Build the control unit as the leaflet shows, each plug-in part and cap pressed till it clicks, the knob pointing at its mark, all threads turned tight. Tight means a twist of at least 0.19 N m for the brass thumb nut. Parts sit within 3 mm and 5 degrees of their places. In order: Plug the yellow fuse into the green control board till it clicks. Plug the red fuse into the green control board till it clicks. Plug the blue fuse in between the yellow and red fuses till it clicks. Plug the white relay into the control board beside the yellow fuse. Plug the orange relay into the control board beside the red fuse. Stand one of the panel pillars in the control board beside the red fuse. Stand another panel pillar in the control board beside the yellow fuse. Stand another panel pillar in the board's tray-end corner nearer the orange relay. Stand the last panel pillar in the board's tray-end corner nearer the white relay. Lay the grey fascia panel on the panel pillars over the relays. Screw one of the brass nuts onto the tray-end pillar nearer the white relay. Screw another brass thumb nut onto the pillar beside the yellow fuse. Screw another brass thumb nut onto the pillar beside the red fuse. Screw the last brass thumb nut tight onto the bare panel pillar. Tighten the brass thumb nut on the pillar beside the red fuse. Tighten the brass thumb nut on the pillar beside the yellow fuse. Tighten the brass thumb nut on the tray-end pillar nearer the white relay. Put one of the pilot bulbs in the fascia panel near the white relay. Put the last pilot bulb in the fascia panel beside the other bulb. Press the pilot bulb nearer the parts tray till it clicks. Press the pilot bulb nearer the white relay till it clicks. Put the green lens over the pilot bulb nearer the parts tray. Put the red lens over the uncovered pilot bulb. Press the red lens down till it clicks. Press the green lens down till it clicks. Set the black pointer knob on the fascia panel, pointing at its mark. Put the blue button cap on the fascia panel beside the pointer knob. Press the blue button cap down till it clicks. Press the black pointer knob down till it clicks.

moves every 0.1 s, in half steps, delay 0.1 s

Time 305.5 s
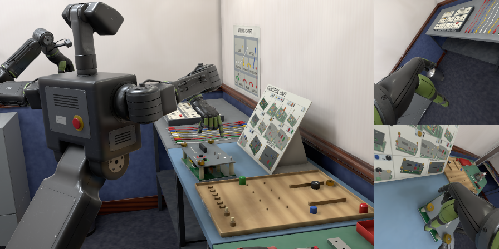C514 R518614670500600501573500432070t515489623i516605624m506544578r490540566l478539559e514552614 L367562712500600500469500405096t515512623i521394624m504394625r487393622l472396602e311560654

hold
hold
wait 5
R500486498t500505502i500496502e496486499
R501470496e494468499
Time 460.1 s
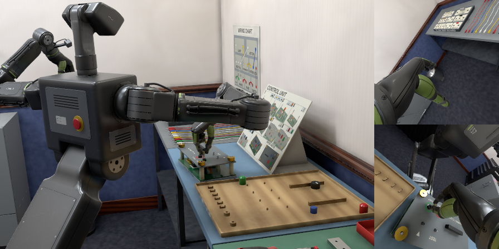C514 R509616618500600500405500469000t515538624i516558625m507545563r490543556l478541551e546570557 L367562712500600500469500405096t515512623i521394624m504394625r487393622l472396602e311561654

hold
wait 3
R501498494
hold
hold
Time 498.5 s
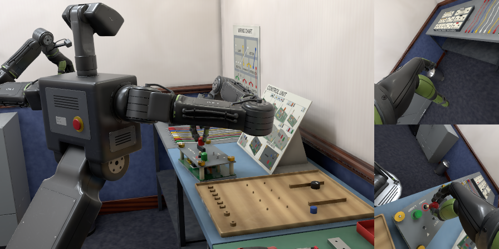C514 R507607627501600502427499568014t515532624i524560626m506562625r490543556l478542551e546570540 L367562712500600500469500405096t515512623i521394624m504394625r487393622l472396602e311561654

R500516498500500500500
hold
hold
R500498498
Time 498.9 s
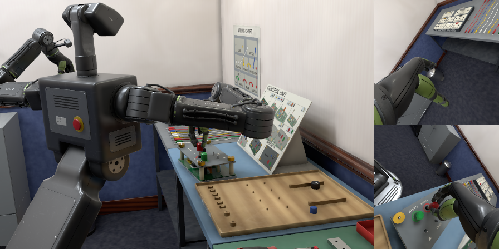C514 R506611628501600502426499567014t515532624i524560626m506562625r490543556l478542551e546572541 L367562712500600500469500405096t515512623i521394624m504394625r487393622l472396602e311561654

hold
R502498498498500502500
R502498498495500505500
R500500498495500505500
R502502498
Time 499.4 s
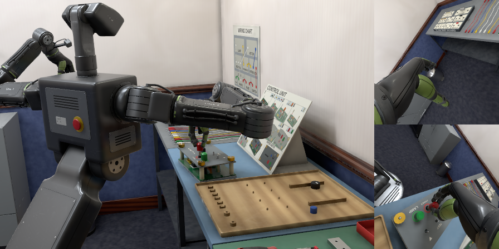C514 R506611628498600500426499568014t515532624i524560626m506562625r490543556l478542551e546572541 L367562712500600500469500405096t515512623i521394624m504394625r487393622l472396602e311561654

R502506498498500502500
R500512498
R500516498
R500516498
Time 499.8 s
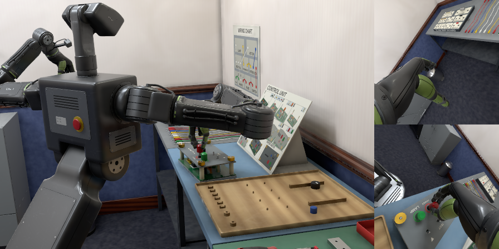C514 R506613627497600498426499567014t515532624i524560626m506562625r490543556l478542551e546572542 L367562712500600500469500405096t515512623i521394624m504394625r487393622l472396602e311561654

R500516498
R500516498
R502512498
R502506498
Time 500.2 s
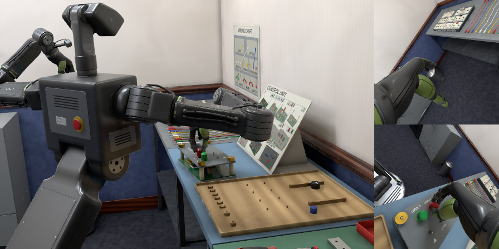C514 R506617627497600498426499567014t515532624i524560626m506562625r490543556l478542551e545574541 L367562712500600500469500405096t515512623i521394624m504394625r487393622l472396602e311561654

hold
hold
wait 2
Rt502515495m500492497
R503498496
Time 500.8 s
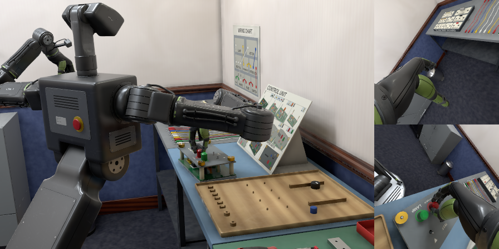C514 R506617627497600498426499568014t515532624i524560626m506562625r490543556l478542551e545574541 L367562712500600500469500405096t515512623i521394624m504394625r487393622l472396602e311561654

hold
hold
hold
R501502496t501511497i499494498m500494498
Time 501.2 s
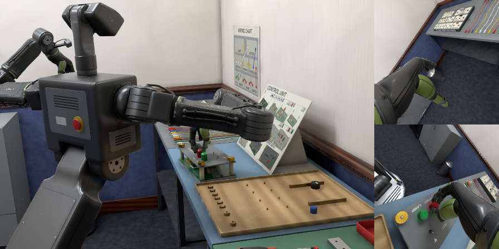C514 R506617627497600498426499568014t515532624i524560626m506562625r490543556l478542551e545574541 L367562712500600500469500405096t515512623i521394624m504394625r487393622l472396602e311561654

Rt500504499i500498499m500498499
Rt500499500i500501500m500501500
R502500498t500497500i500503500m500503500
Rt500495500i500505500m500505500
